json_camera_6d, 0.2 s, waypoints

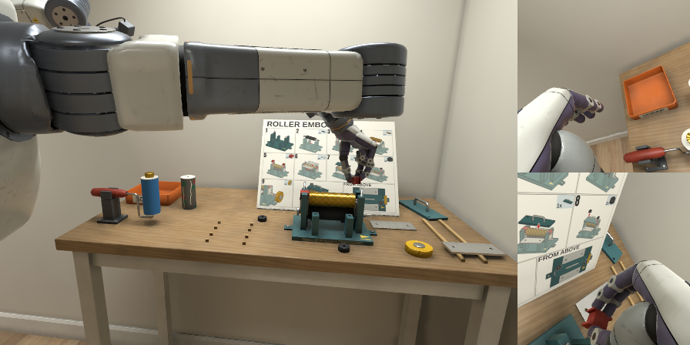R 255 8 811, -1 99 14, 94 -4 34, 16, tips 15 31 124, 23 61 125, 6 62 125, -10 41 57, -21 40 52. L -376 -155 744, -1 97 24, 16 24 -96, 96, tips 15 12 123, 21 -106 124, 4 -106 125, -13 -107 122, -28 -104 102. Base. Camera 335, 1 -97 -24
{"right": {"position": [0.255, 0.008, 0.811], "rotation": [-0.340, -0.132, 0.931, 0.940, -0.037, 0.338], "gripper": 0.016, "thumb": [0.015, 0.031, 0.124], "index": [0.023, 0.061, 0.125], "middle": [0.006, 0.062, 0.125], "ring": [-0.010, 0.041, 0.057], "little": [-0.021, 0.040, 0.052]}, "left": {"position": [-0.376, -0.155, 0.744], "rotation": [0.987, -0.032, 0.159, 0.162, 0.235, -0.958], "gripper": 0.096, "thumb": [0.015, 0.012, 0.123], "index": [0.021, -0.106, 0.124], "middle": [0.004, -0.106, 0.125], "ring": [-0.013, -0.107, 0.122], "little": [-0.028, -0.104, 0.102]}, "base": [0.000, 0.000, 0.000]}

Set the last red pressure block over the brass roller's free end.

{"right": {"position": [0.256, 0.010, 0.782], "rotation": [-0.123, -0.077, 0.989, 0.990, 0.058, 0.128], "gripper": 0.001, "thumb": [0.017, 0.051, 0.117], "index": [0.022, 0.051, 0.122], "middle": [0.005, 0.054, 0.121], "ring": [-0.010, 0.041, 0.057], "little": [-0.021, 0.040, 0.052]}, "left": {"position": [-0.376, -0.155, 0.744], "rotation": [0.987, -0.032, 0.160, 0.162, 0.236, -0.958], "gripper": 0.096, "thumb": [0.015, 0.012, 0.123], "index": [0.021, -0.106, 0.124], "middle": [0.004, -0.106, 0.125], "ring": [-0.013, -0.107, 0.122], "little": [-0.028, -0.104, 0.102]}, "base": [0.000, 0.000, 0.000]}
